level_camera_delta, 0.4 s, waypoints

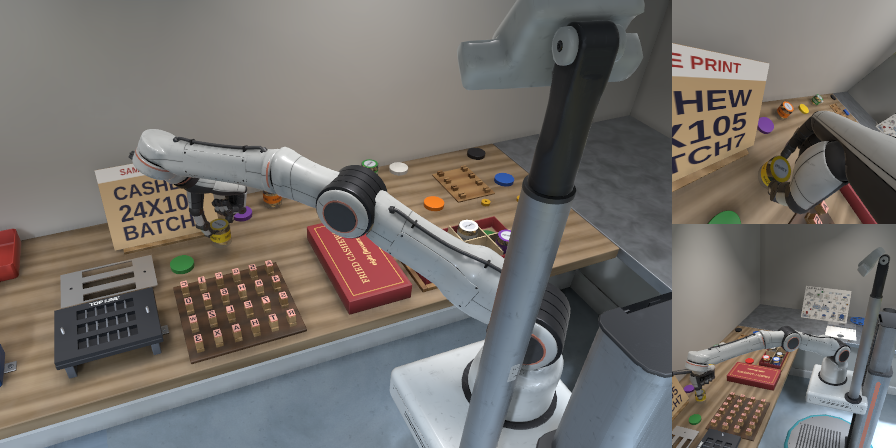R -276 831 1085, 0 100 -1, 62 0 79, 25, tips 22 35 176, 22 101 178, 9 61 101, -14 57 90, -30 55 81. Camera 914, 0 61 79, 100 -1 0

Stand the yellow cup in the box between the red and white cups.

R559462500500493500485t500510498i501490499m500500493r499501494l500502495
